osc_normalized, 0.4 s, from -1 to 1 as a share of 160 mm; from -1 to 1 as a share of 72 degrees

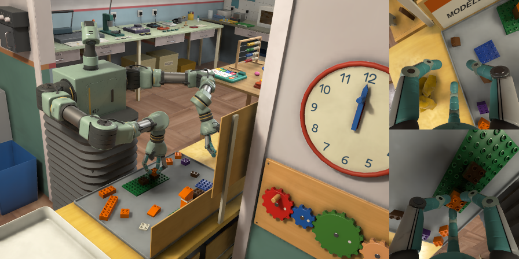R 405 45 852, 0 -1 -100, -100 -3 0, 25, tips 0 -16 143, 20 10 145, -21 9 145. L 571 267 934, 47 5 -88, 11 -99 1, 56, tips 0 36 146, 31 -18 146, -31 -18 147. Base. Camera 1359 -930 1723, -55 71 -44, 76 64 8

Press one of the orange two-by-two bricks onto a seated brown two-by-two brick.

[0.001, 0.003, -0.012, 0.000, 0.000, 0.000, 0.86, 0.000, 0.036, -0.023, -0.053, -0.032, -0.053, 0.051, -0.028, -0.051, 0.000, 0.000, 0.000, 0.000, 0.000, 0.000, 0.21, 0.000, 0.000, 0.000, 0.000, 0.000, 0.000, 0.000, 0.000, 0.000, 0.000, 0.000, 0.000]
